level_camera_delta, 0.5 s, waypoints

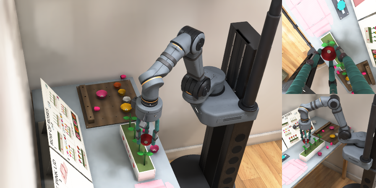R 73 1142 1116, -1 100 1, -89 0 -46, 52. Base. Camera 1332, 3 63 77, 100 -5 0

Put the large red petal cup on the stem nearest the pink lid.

R500507489500500500495 B500500500
